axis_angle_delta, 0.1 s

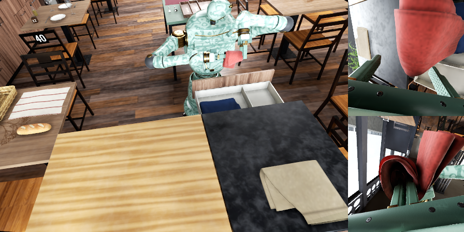R 509 26 1071, 18 98 3, -88 17 -45, 4. L 531 99 1064, 57 -7 -82, -80 17 -58, 102. Base. Camera 1580 -350 1780, -68 0 -74, 10 99 -9

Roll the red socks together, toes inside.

right position: 0.0 0.0 0.0; rotation: 0.15 -0.88 0.46 0.1; gripper: 0.4
left position: 0.1 0.1 0.0; rotation: -0.15 -0.96 0.22 0.1; gripper: 11.0
base: 0.0 0.0 0.0
